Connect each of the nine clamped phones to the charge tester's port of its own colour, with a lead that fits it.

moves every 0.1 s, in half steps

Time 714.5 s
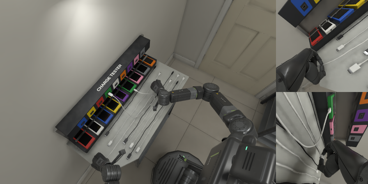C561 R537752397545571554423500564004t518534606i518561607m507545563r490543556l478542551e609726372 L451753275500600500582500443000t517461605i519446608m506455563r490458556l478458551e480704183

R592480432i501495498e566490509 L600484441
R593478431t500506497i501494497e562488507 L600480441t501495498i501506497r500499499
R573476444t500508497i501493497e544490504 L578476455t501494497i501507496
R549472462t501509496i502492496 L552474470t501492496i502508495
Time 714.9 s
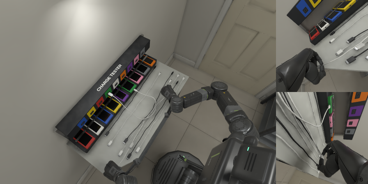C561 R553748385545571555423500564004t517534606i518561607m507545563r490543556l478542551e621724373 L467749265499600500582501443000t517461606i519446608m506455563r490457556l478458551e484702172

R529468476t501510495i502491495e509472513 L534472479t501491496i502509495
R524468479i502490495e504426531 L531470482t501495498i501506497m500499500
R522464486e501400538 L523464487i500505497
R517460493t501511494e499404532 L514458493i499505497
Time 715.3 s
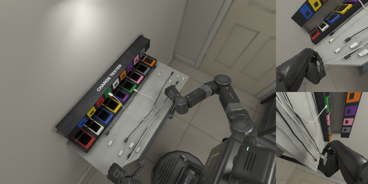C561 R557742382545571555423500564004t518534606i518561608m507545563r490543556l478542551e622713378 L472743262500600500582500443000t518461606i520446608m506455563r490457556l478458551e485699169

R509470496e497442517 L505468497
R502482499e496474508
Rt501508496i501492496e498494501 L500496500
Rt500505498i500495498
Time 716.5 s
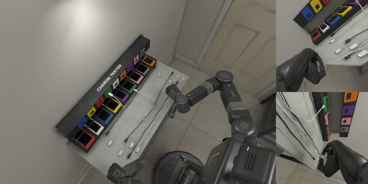C561 R558739381545571554423500564004t517534607i518561608m507545563r490543556l478542551e622705380 L473741262500600500582500443000t517461606i519446609m506454563r490457556l478458551e484698169

B501494500
B502485500
B503474500
B504463500
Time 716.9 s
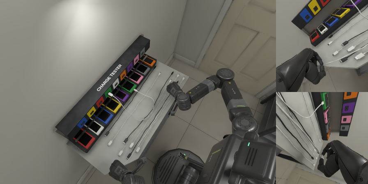C561 R561738387545571554423500564004t517534607i518561608m507545563r490543556l478542551e625705385 L476741268500600500582500443000t517461606i519446609m506454563r490457556l478458551e487698174

L506496508 B506454500
B507446500
B507441500
B507437500
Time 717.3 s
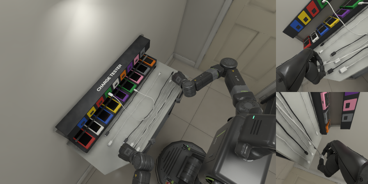C561 R571739408545571554423500564004t517534607i518561608m507545563r490543556l478542551e634705404 L486741289500600500582500443000t517461606i519446609m506454563r490457556l478458551e496698193

B508433501
B508432501
B508433500
B508435500
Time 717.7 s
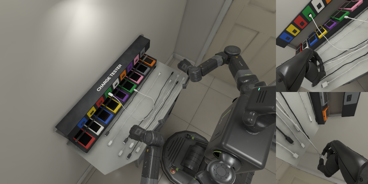C561 R584739433545571554423500564004t517534607i518561608m507545563r490543556l478542551e647705429 L499741314500600499582500443000t517461606i519446609m506454563r490457556l478458551e509698218

B507438500
B506445500
B506452500
B505460500
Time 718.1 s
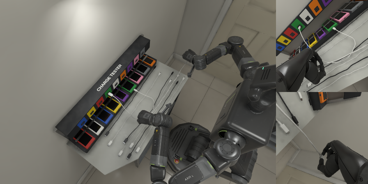C561 R594739453545571554423500564004t517534607i518561608m507545563r490543556l478542551e657705450 L509740334500600499582500443000t517461606i519446609m506454563r490457556l478458551e520698239

B504469500
B502480500
B501491500
hold
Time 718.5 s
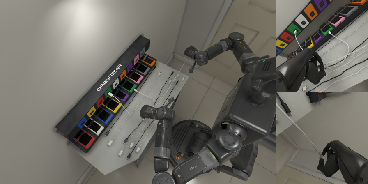C561 R598739460545571554423500564004t517534607i518561608m507545563r490543556l478542551e661705458 L513741341500600499582500443000t517461606i519446609m506454563r490457556l478458551e524698247

hold
hold
hold
hold
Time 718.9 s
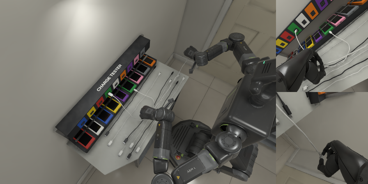C561 R597739459545571554423500564004t517534607i518561608m507545563r490543556l478542551e661705458 L512741340500600500582500443000t517461606i519446609m506454563r490457556l478458551e524698247

hold
hold
hold
hold
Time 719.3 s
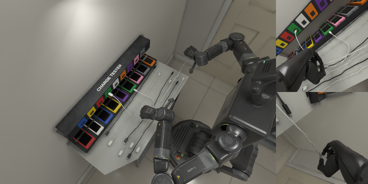C561 R597739459545571554423500564004t517534607i518561608m507545563r490543556l478542551e662705458 L512741340500600500582500443000t517461606i519446609m506454563r490457556l478458551e524698247

hold
hold
R494496494500494500500 L505496504502504499500
R487492487500486500500 L508494512502510499500
R476486478500476500500 L513492520503518498500
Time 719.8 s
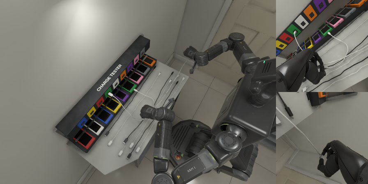C561 R596738458542571556420500560004t517534607i518561608m507545563r490543556l478542551e661705458 L513740342500600500580500440000t517461606i519446609m506454563r490457556l478458551e524698247

R470484472500470500500 L518492527503522498500
R463482469500464500500 L521490532505528497500
R462482468500460500500 L523490535506530494500
R459480467501460502500 L523490538506532494500
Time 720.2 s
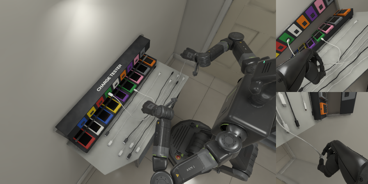C561 R588735453528571565408501539004t517534607i518561608m507545563r490543556l478542551e660704458 L517739348504600503568500426000t517461606i519446609m506454563r490457556l478458551e523698249

R461480466499460503500 L524490539507532496500
R461480466498460501500 L524490539507532496500
R461480466500458500500 L525490541507534496500
R459480467500460500500 L524492539507532496500
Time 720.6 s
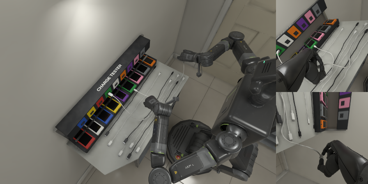C561 R579732446510571570401500513004t517534607i518561608m507545563r490543556l478542551e660703459 L522737355507600505550501413000t517461606i519446609m506454563r490457556l478458551e521699253

R459480467500460500500 L523492542507532496500
R460480469498460501500t501505497e501482502 L523492542506532494500
R460480469500458500500t501506497 L523492542506534494500
R461480471500460500500t501507496i501493497 L522494541507532496500
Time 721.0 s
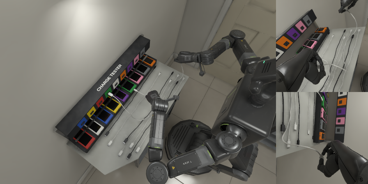C561 R571728441491571570401501487004t517534606i518561608m507545563r490543556l478542551e660700459 L526736364512599507530503405000t517461606i519446609m506454563r490457556l478458551e519700259

R462482468500460500500t501508495i501492496 L522494541507532496500e490504535
R460480469499460503500t501509495 L523496542507532496500e489502538
R460480469498460501500t501511494i502490495 L519496543507532496500
R458478473498460501500 L518498546507532496500
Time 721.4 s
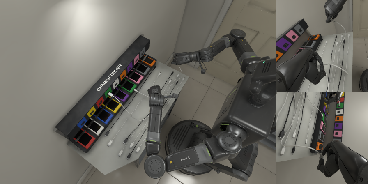C561 R562725435474571565407501462004t518534606i518561608m507545563r490543556l478542551e659699459 L530736372517598508510506401000t517461606i519446609m506454563r490457556l478458551e517701266

R456478474500460500500 L512500547506532494500
R453478476500458500500 L507504550506532494500
R449476481500458500500 L501508552507532496500
R443474487498460501500 L489514555507532496500t501494497i501507496
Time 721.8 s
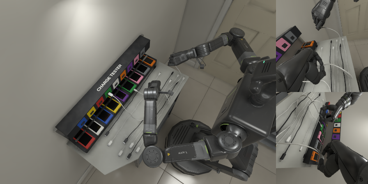C561 R552721430457571556421501439004t518534606i518561608m507545563r490543556l478542551e657697460 L531737382522597507489510401000t518461606i519446609m506454563r490457556l478458551e516704276

R436470494498460501500 L476522562507532496500t501493496
R423466508499460503500 L460532563505528497500t501492496i502509495
R413464522501462502500 L450536562505522497500t501490495i502510494
R410468531501470502500 L449536553503518498500t501489494i502511493
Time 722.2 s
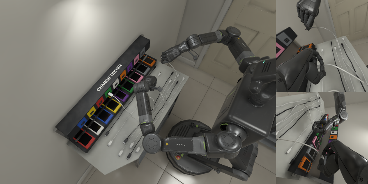C561 R537715432444571543439500421004t518534606i518561608m507545563r490543556l478542551e649694459 L523743394526596506473513405000t518461606i521447609m506454563r490457556l478458551e517709292

R417474534500478500500 L454532543503512498500
R437486532500488500500e448492491 L464524529503508501500
R456492524 L474516519
R479496512 L487506509
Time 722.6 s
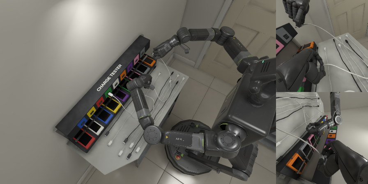C561 R525713438442571539445500417004t518534606i518561608m507545563r490543556l478542551e639693458 L517748400527596506468515406000t517461606i520447609m506454563r490457556l478458551e519711302

R492496503501500502500t501508496i501493496
Rt501505498i501495498
hold
hold
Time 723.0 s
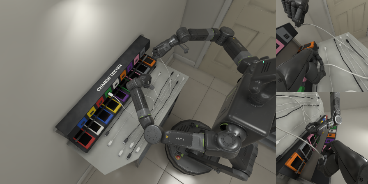C561 R524713438441571539445500417004t518534607i518561608m507545563r490543556l478542551e638693458 L517748400527596506468515406000t517461606i520447609m506454563r490457556l478458551e519711303

Rt500505497
hold
hold
hold
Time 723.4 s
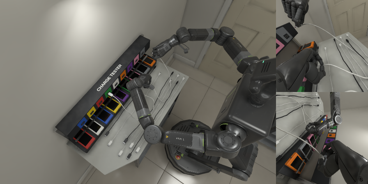C561 R524713438441571539444500417004t518534606i518561608m507545563r490543556l478542551e638693458 L516748400526596506468515406000t517461606i520447609m506454563r490457556l478458551e519711303

hold
L489500502504508502500
L479504509509516506500
L473504513512520507500
R502498499 L476504514511518505500
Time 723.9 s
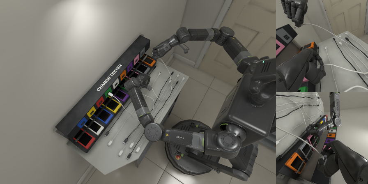C561 R524713438441571539444500417004t518534606i518561608m507545563r490543556l478542551e638693458 L513749401525597508460518410000t517461606i520447609m506454563r490457556l478458551e520711307

L481502508
L489500505502504503500
L492496503
L492496503501500502500
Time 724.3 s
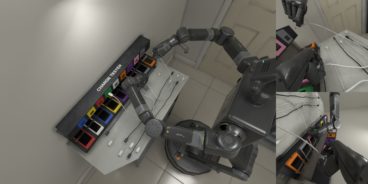C561 R524713439441571539444500417004t518534606i518561608m507545563r490543556l478542551e638693458 L510749403523597509456519412000t517461606i520447609m506454563r490457556l478458551e521710311

L496498501
hold
hold
hold
hold
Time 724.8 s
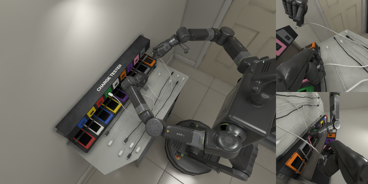C561 R525713439441571539444500417004t518534606i518561608m507545563r490543556l478542551e638693458 L510749404523597510456519413000t517461606i520447609m506454563r490457556l478458551e522710312

L497498499t502486492i502514491r500500501
L496498501501498502500t504479486i504520484m500501501l500500501
L496496501t504477483i505522481
L493496500502498503500t504476483
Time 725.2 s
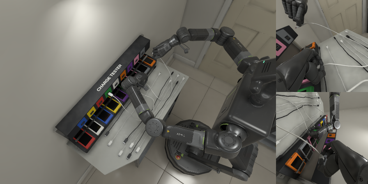C561 R525713438441571539444500417004t518534606i518561608m507545563r490543556l478542551e638693458 L510749404523597510456519412000t517461606i519447609m506455563r490457556l478458551e522710312

L491496501502498503500r500500499
L488494501t504476482m500499499l500500499
L487494502
hold
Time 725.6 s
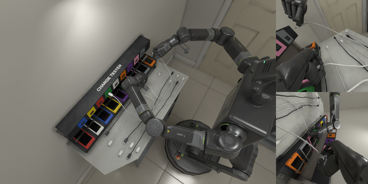C561 R525713438441571539444500417004t518534606i518561608m507545563r490543556l478542551e638693458 L510750404522597510455519413000t517460606i519447609m506455563r490457556l478458551e522710312

L485494503
hold
hold
hold
L485494503496498505500
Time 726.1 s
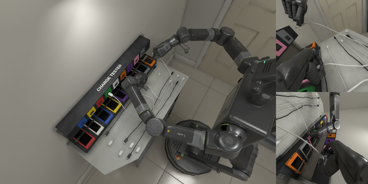C561 R525713438441571539444500417004t518534606i518561608m507545563r490543556l478542551e638693458 L509749404521597510455519413000t517460606i519447609m506454563r490457556l478458551e522710312

L486492504489498509500
L484492506488498511500e500468514
L483490504e499476513
L482494502508496497500e499496498
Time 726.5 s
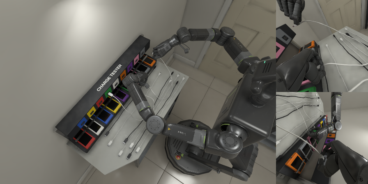C561 R525712438441571539444500417004t518534606i518561608m507545563r490543556l478542551e638693458 L509749404517598504454512412000t518460607i519447609m506454562r490457556l478458551e522707314

L481494501519496489500e499518488
L482496498523496484500e502524484
L484498498520498487500
L490496499505498497500
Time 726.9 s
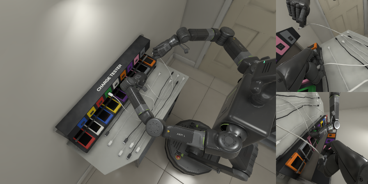C561 R525713438441571539444500417004t518534606i518561608m507545563r490543556l478542551e638693458 L508749405525596516456526414000t518460606i519447609m506454562r490457556l478458551e522711312

L490496499491498508500
L490494499488498511500
hold
hold
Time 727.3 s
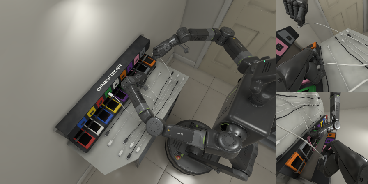C561 R525713439441571539444500417004t518534606i518561608m507545563r490543556l478542551e638693458 L508749405521597511456520413000t518460607i519447609m506454562r490457556l478458551e522709312

hold
L488496501t504474480i506525478
L487496502500498500500t504474479i506525477
L485496503t505473479
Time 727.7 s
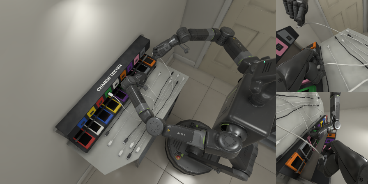C561 R525713438441571539444500417004t518534606i518561608m507545563r490543556l478542551e638693458 L508749405521597511455520413000t518460607i519447609m506454562r490457556l478458551e522709313

L483496504
hold
hold
hold
L493496500500498500500t504476481i505523479m500501501r499500501l501500501
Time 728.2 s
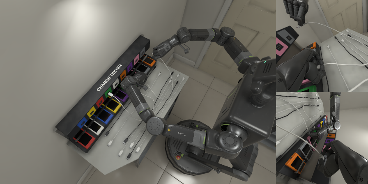C561 R525712438441571539444500417004t518534606i518561608m507545563r490543556l478542551e638693458 L508749405521597511455520413000t518460607i519447609m506454562r490457556l478458551e522709314

L501496494500500500500t501489491i502511490m500501505r500501502l501501503
L504496495t500504498i499495497m500501507r500502506l501502507
R499498496 L506494494t500511502i499488499m500502509r500502509l500502505
R497498485 L509476492t500514503i498487500m500501508
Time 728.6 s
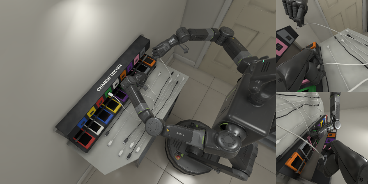C561 R524713439441571539444500417004t518534606i518561608m507545563r490543556l478542551e638693458 L508749405521597511455520413000t518463605i519443607m506456569r490460561l478460556e521709312

R489498473499500498500 L516458484i498491501m500501504l500500502
R478500459499498496500 L535442470t500503499i499498500m500499502r500500502
R468502449499498496500 L553438450498500501500e477486429
R459506438498498494500 L563436432l501500501e476482413
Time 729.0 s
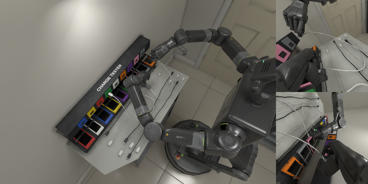C561 R521714433442572538445501416004t518534606i518561608m507545563r490543556l478542551e632693456 L514740400521597511455519413012t518472607i517434608m506457574r490460566l478460558e519708304

R452506431498500494500 L558436418496502505500
R443504437497500492500 L529446406493506512500
R438502447 L495458398491510518500l500501501
R441502477498500497500 L464472402488512522500
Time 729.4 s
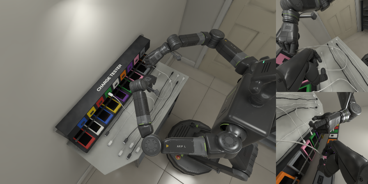C561 R510715421446575537445502416004t518534606i518561608m507545563r490543556l478542551e619692450 L520730383514599507451513414011t518472606i517435608m506456574r490460566l479461559e515703287

R447504499 L451482415489512524500
R461502517 L457490435491510518500
R473500518 L467492454493508514500
R488498511 L483494475
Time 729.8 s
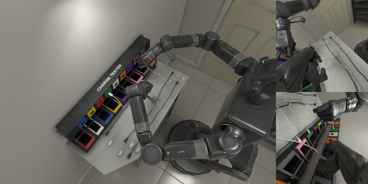C561 R502716422446576537445502416004t518534606i518561608m507545563r490543556l478542551e612692446 L511728369501600501445501417011t518471606i517435608m506456574r490460566l478461559e515699279

R498498504
hold
hold
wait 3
L504498502
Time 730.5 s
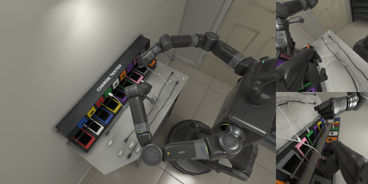C561 R501716423446576537445502416004t518534606i518561608m507545563r490543556l478542551e611692446 L510728368500600500444500417011t518471606i517435608m506456574r490460566l478461559e515699279

R504496499
hold
hold
hold
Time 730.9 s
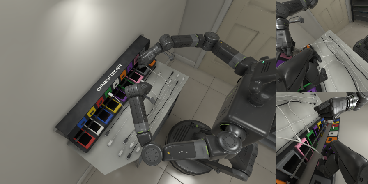C561 R501716423446576537445502416004t518534606i518561608m507545563r490543556l478542551e612692446 L510728368500600500444500417011t518471606i517435608m506456574r490460566l478461559e515699279

R498496504501498494500
R494496506503498491500
R493496507503498491500
R492498506
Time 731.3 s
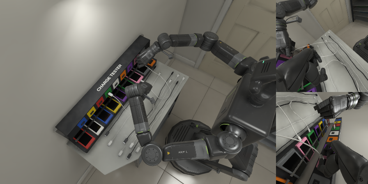C561 R500716424449578537447506416004t518534606i518561608m507545563r490543556l478542551e609691444 L510728368500600500444500417011t518471606i517435608m506456574r490460566l478461559e515699279

R493498507501500497500
R493498504
R496498505t501506498
Rt501507497i501494497
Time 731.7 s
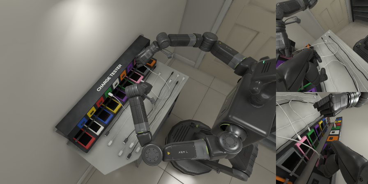C561 R499716425450578537447506416003t518535606i519560608m507545563r490543556l478542551e607690443 L510728368500600500444500417011t518471606i517435608m506456574r490460566l478461559e515699279

Rt501507497i501494497
Rt500506498i501495498
Rt500504499i501496499
Rt498498503i499499503m500499511r500498510l501497509
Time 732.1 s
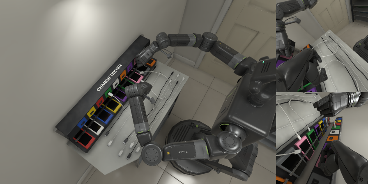C561 R498716425450578537447506416000t519541604i520554605m507545563r490543556l478542551e607690443 L510728368500600500444500417011t518471606i517435608m506456574r490460566l478461559e515699279

Rt499500503i499498503
R507498500t499492502i499507502m500500506r500499506l500498505e505492504 L504498502499498503500
R519496499t500492501i499508500m500500502r500500502l500500502 L504498509501494504500e498490501
R536494500t500493500m500500502r500500501 L504498521502488511500
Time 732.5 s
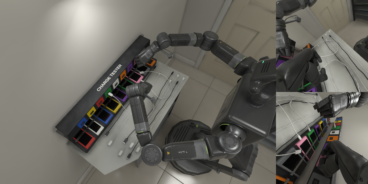C561 R500716425450578537446506416002t518534606i518560608m507544572r490541565l479539559e608689444 L510728369498600500446499416011t518471606i517435608m506456574r490460566l478461559e515698279

R555494500m500500502 L505498533503484515500
R569494502497502499500 L507500543502478521500
R580496512496506498500 L507502550502474525500
R584500526492512496500 L506502556503472527500
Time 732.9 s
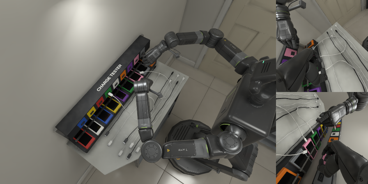C561 R513715426451579537445505417005t518532606i518562608m507544574r490541566l479539559e618690450 L510728378485599500460494409011t518471606i517435608m506456574r490460566l478461559e514696282

R583506541487518492500 L507502558503472527500
R579510551483522489500 L506502556503470527500
R575512556483524489500 L506502556503470527500
R573510555483526489500 L506504556503472527500
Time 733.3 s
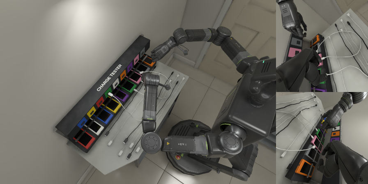C561 R528718435461585536433501425005t518532606i518562608m507544574r490541566l479539559e632691456 L510729388469595497479490403011t518471606i517435608m506456574r490460566l478461559e514694289

R573510555485526488500e567498518 L506504556503472527500
R573512555482524488500e568496515 L505502554504472528500
R574512557483524489500 L503504555504472528500
R574512557483526489500 L502506557504472528500
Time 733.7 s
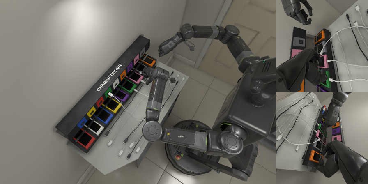C561 R542720446473591531422498437005t518532606i518562608m507544574r490541566l479539559e645691459 L510730399453588492499490400011t518471606i517435608m506456574r490460566l478461559e515693301

R573512555485526488500 L501510559503470527500
R573510555484526487500 L497512560503470527500
R571510553483524489500 L493518562503472527500
R568510551483524489500 L487522564503474527500
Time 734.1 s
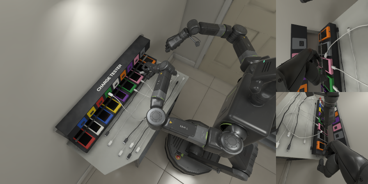C561 R556723457484596524413498451005t518532606i518562608m507544574r490541566l479539559e657691460 L509733411442579483520494402011t518471606i517435608m506456574r490460566l478461559e520694317

R560510544487520492500 L483528562505476526500e543508587
R549506537490518492500 L482530555503478522500
R538504528493514493500 L483526543502482518500
R525502517495510496500 L487518528502488511500
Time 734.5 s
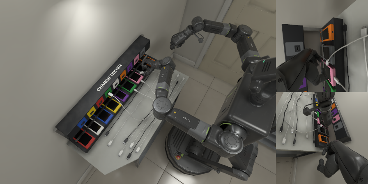C561 R565725463491598520408499461005t518532606i518562608m507544574r490541566l479539559e665691460 L506737420435572476533498405011t518471606i517435608m506456574r490460566l478461559e528695332

R514500507496504498500 L493510512
hold
hold
hold
